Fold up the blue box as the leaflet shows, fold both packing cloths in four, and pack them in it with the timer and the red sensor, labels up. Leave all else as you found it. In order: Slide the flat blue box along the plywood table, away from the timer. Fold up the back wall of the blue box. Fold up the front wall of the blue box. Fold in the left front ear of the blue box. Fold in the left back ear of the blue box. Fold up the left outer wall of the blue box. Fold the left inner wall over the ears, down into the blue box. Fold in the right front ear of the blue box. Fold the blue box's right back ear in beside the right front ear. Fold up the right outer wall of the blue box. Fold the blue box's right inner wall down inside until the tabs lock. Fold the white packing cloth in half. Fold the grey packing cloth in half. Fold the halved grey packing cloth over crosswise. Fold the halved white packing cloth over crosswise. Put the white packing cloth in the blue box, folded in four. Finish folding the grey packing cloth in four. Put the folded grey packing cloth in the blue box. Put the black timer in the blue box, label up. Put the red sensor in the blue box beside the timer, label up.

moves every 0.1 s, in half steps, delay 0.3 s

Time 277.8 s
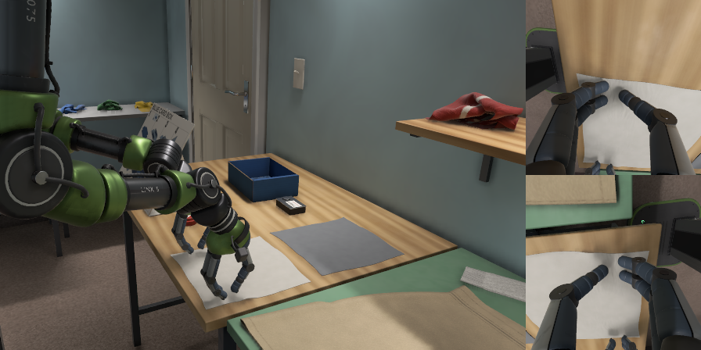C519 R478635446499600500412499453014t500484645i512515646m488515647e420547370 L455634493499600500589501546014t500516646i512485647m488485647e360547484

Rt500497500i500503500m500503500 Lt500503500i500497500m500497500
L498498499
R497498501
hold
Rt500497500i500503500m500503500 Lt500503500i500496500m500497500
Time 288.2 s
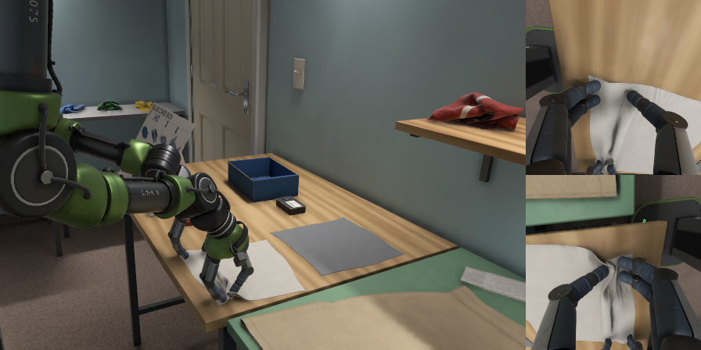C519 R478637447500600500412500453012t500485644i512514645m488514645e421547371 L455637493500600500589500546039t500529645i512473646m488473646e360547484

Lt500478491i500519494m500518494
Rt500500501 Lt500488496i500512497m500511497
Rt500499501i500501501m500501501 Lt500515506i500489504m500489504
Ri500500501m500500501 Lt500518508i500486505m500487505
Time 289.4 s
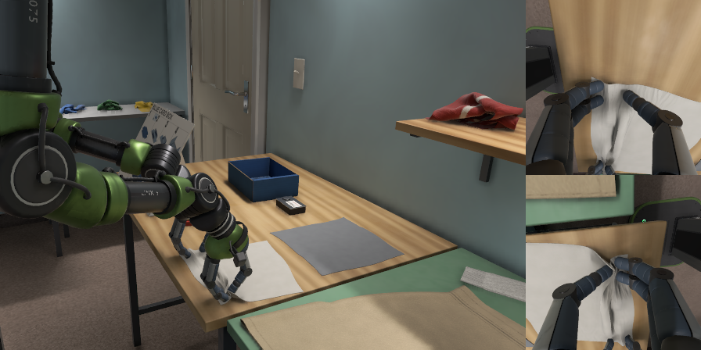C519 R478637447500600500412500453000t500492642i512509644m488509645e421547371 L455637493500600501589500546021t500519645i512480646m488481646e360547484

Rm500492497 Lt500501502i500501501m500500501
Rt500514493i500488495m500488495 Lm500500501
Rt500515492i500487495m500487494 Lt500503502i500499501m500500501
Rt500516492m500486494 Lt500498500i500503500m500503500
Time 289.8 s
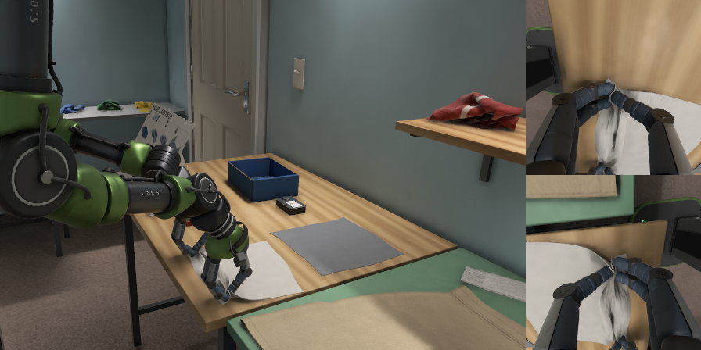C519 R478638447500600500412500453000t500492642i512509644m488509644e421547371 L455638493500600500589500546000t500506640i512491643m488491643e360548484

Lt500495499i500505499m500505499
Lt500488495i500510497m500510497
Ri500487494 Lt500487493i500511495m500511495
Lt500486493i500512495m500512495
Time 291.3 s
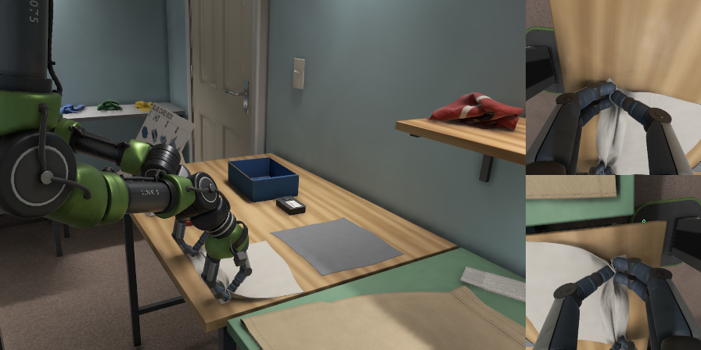C519 R478636447500600500412500453000t500493642i512508644m488507644e421547371 L455635493500600500589500546000t500505641i512494644m488493644e359547484

R506450506 L506442506
R506450506 L506442506
R508450507 L506442506
R506450506 L506442506
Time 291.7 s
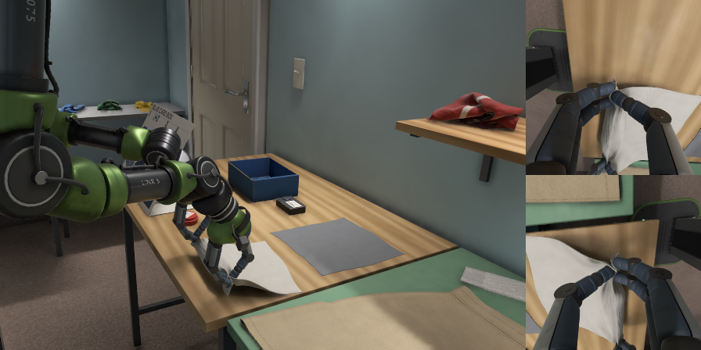C519 R479627448500600500412500453000t500493642i512508644m488507644e420547370 L456625494500600500589500546000t500505641i512494644m488493644e357547484

R506450506 L504442505
R504450505 L504442505
R504452505 L503442504
R503452504 L501442503
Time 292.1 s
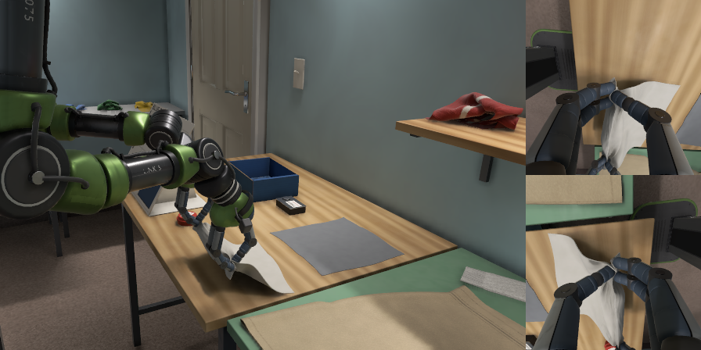C519 R481619449500600500412500453000t500493642i512508644m488507644e420547369 L457616495500600500589500546000t500505641i512494644m488493644e356547484

R501452503 L499442502
R497450501 L497442501
R494450499 L496442500
R492450498 L492442498
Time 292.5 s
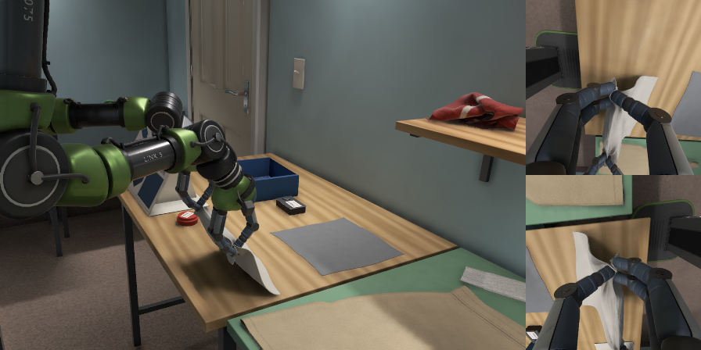C519 R481611450500600500411500453000t500494642i512508644m488507644e420547369 L457606495500600500589500546000t500505641i512494644m488493644e356546484

R489452499 L490442497
R488452498 L488442496
R486452497 L488442498
R484450496 L486444497
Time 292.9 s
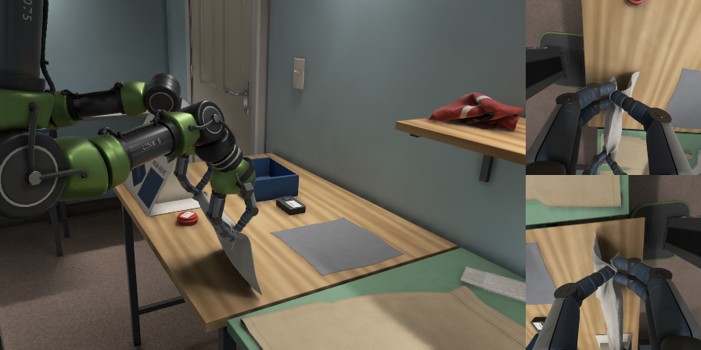C519 R480602450500600500411500453000t500494642i512508644m488507644e419547368 L457596495500600500589500546000t500505641i512494644m488493644e355546484

R484454496 L485446494
R488468496i500486494 L488462496
hold
R498494499 L496494498
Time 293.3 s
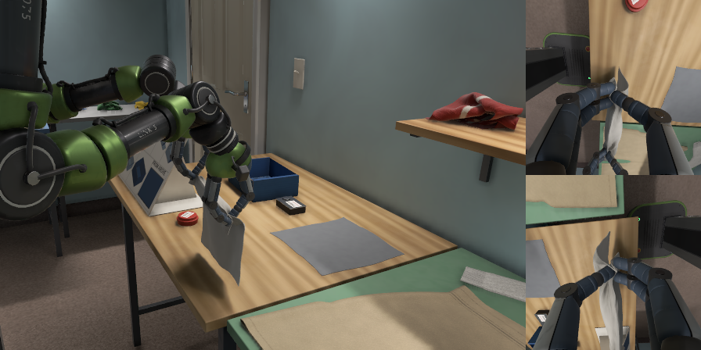C519 R478594450500600501412500453000t500494642i512508644m488507644e419546367 L455586495500600500589500546000t500505641i512494644m488493644e354546484

Rt500515492m500487494
hold
hold
hold
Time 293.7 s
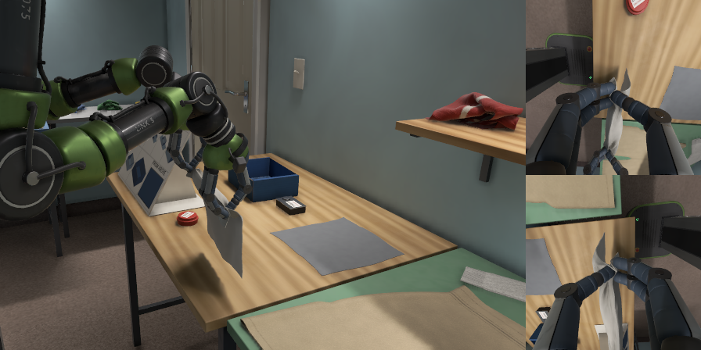C519 R477592449500600500412500453000t500494642i512508644m488507644e419546367 L454584494500600500589500546000t500505641i512494644m488493644e354546484

hold
hold
hold
hold
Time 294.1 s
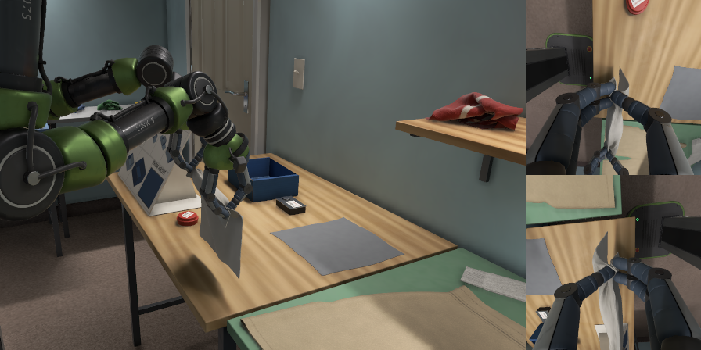C519 R477592449500600500411500453000t500494642i512508644m488506644e419546367 L454584494500600500589500546000t500505641i512494644m488493644e354546484

hold
hold
hold
hold
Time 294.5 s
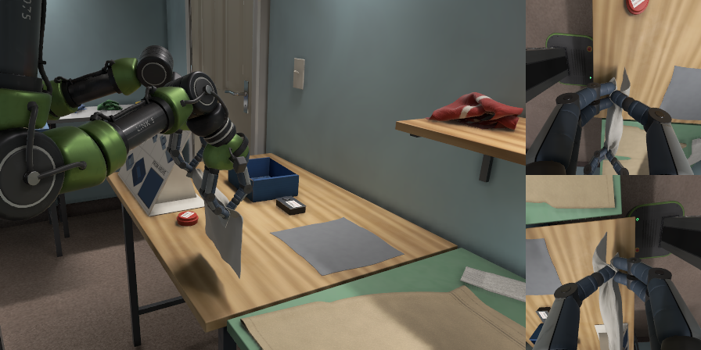C519 R477592449500600500411500453000t500494642i512508644m488506644e419546367 L454584494500600500589500546000t500505641i512494644m488493644e354546484

hold
hold
hold
R505514503 L504514505
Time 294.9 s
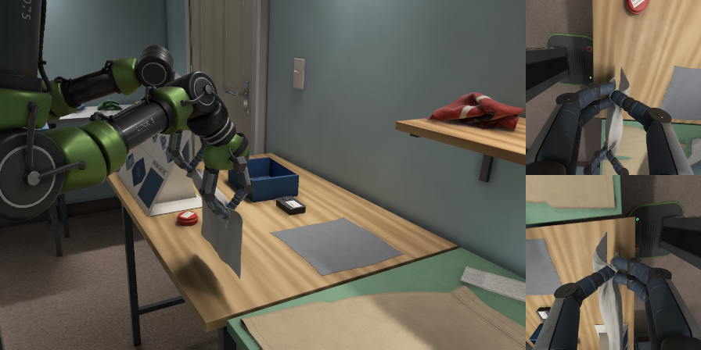C519 R477592449500600500411500453000t500494642i512508644m488506644e419546367 L454584494500600500589500546000t500505641i512494644m488493644e354546484

R511528508 L510528510
R518538512 L516538513
R522538514 L519538515
R524536515 L522538514
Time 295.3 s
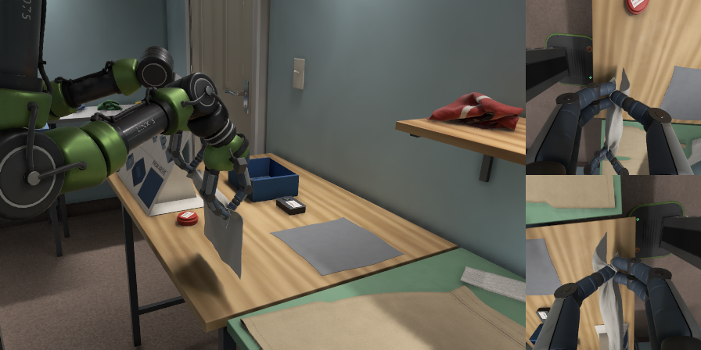C519 R479595450500600500412500453000t500494642i512508644m488506644e420547368 L455587495500600500589500546000t500505641i512494644m488493644e354546484

R523534517 L524536515
R524534515 L524534515
R525532516 L527532517
R530530516 L527530517
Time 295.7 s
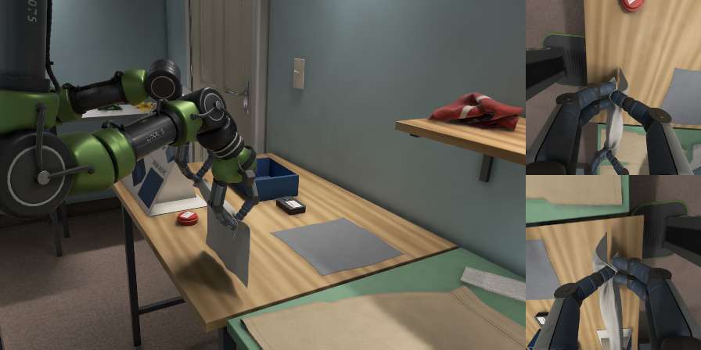C519 R482601453499600500412500453000t500494642i512508644m488506644e421547371 L458593498500600500589500546000t500505641i512494644m488493644e357547483

R531530519 L529528518
R532528520 L531528519
R532528520 L532528520
R533526518 L533526518
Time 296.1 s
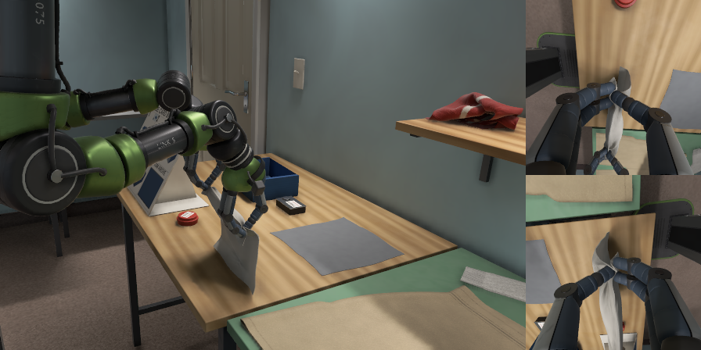C519 R488607456499600500412500453000t500494642i512508644m488506644e423548376 L464599501500600500589500546000t500505641i512494644m488493644e362548483

R532526517 L533526518
R532526517 L533526518
R532528517 L532528517
R532528517 L532528517
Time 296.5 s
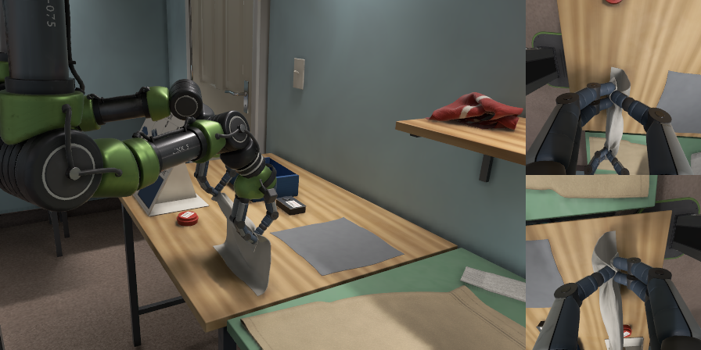C519 R493611459499600500412500453000t500494642i512508644m488506644e427549381 L469603504500600500589500546000t500505641i512494644m488493644e368549483

R533530515 L530530516
R531528514 L530530516
R530530516 L530530516
R530530516 L530528516
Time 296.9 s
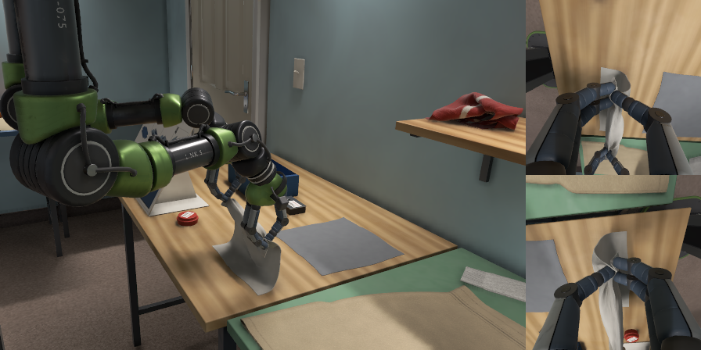C519 R499616462499600500412500453000t500494642i512508644m488506644e430549386 L475608507500600500589500546000t500505641i512494644m488493644e374549484

R530530516 L530530516
R531530514 L530530516
R530530516 L528532515
R530530516 L530530516
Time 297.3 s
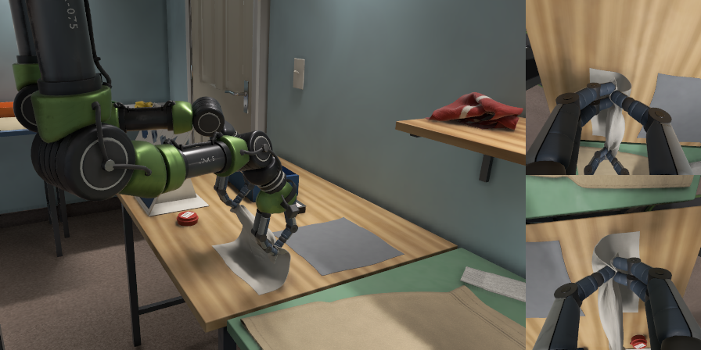C519 R504622465499600500412499453000t500494642i512508644m488506644e435549392 L480613510500600500589500546000t500505641i512494644m488493644e380549485

R528528515 L526528514
R519520508 L519520510
R510510503
hold
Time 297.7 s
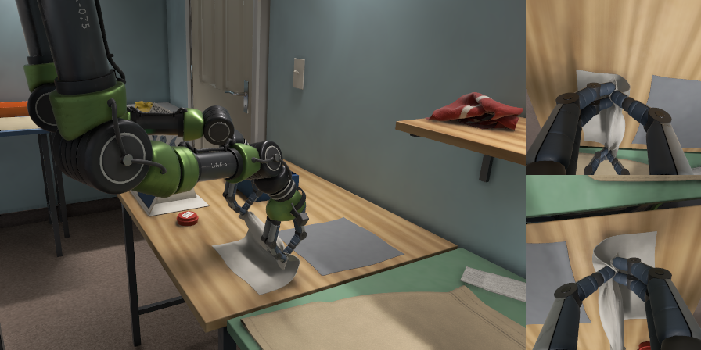C519 R510628468499600500412500453000t500494642i512508644m488506644e439548397 L486620513500600500589500546000t500505641i512494644m488493644e387549486

hold
hold
hold
hold
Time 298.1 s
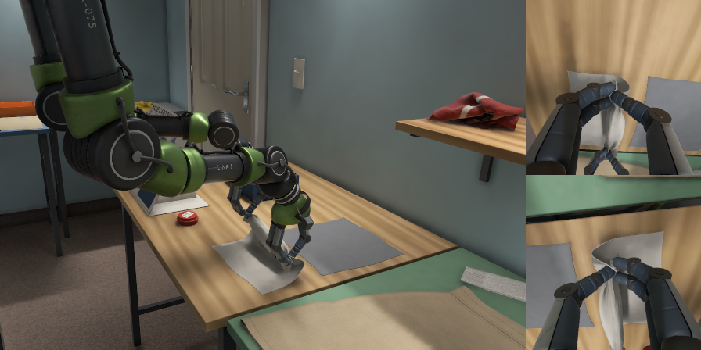C519 R511628468500600500412500453000t500494642i512508644m488506644e440548398 L487620513500600500589500546000t500505641i512494644m488493644e388549487

R497500494 L492504493
R493500487 L485508485
R489500483 L476512480
R487498482 L476512478
R487500482 L476512480
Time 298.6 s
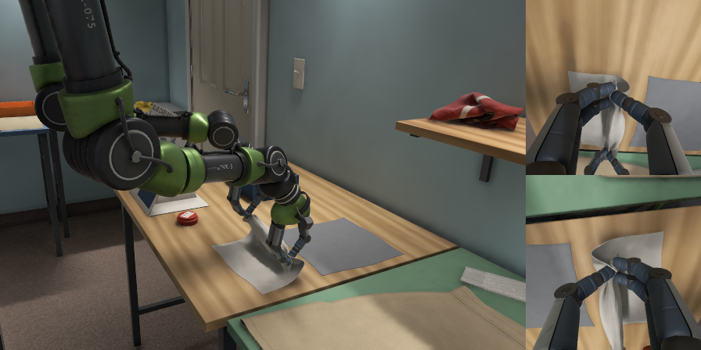C519 R511629468500600500412500453000t500494642i512508644m488506644e440548397 L486621513500600500589500546000t500505641i512494644m488493644e387549486

R489502483 L476514480
R491504484 L478514481
R489506483 L476516480
R489510483 L475516479
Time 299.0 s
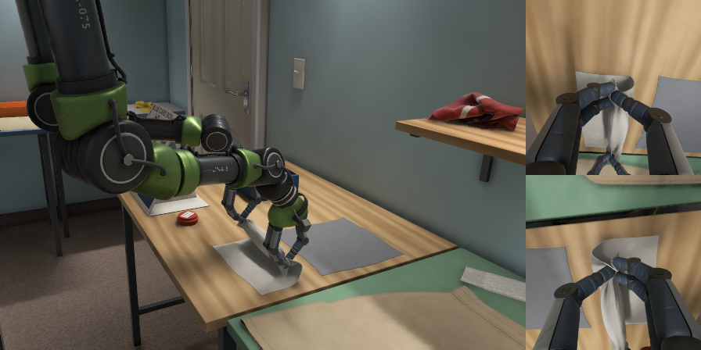C519 R509629465500600500412500453000t500494642i512508644m488506644e438549395 L482623510500600501589500546000t500505641i512494644m488493644e383549485

R490510485 L473516479
R494512490 L473514479
R498512495 L475516479
R504514500 L479518484
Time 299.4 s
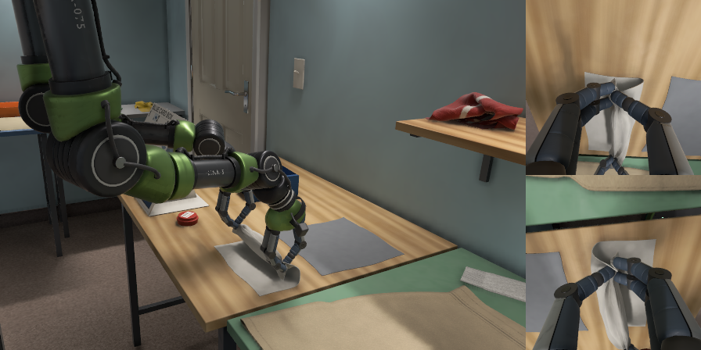C519 R507630462500600500412500453000t500494642i512508644m488506644e436549393 L478626506500600501589500546000t500505641i512494644m488493644e380549485

R510514503 L486520488
R512514504 L496522495
R512514504 L506524501
R512514504 L513524505
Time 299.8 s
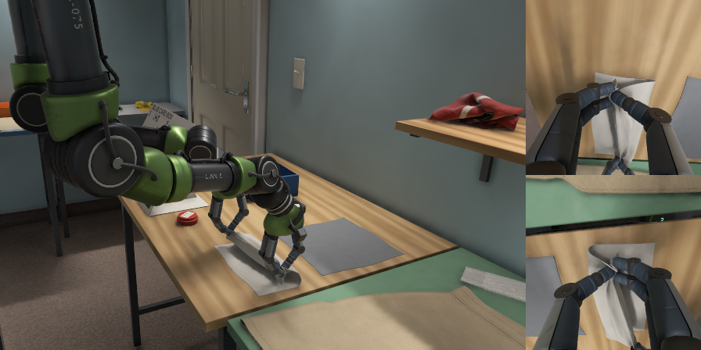C519 R508633462500600500412500453000t500494642i512508644m488506644e437549394 L475629503500600501589500546000t500505641i512494644m488493644e377549484

R512514504 L519524508
R513512505 L518524510
R512510504 L518522510
R508506502 L512514507
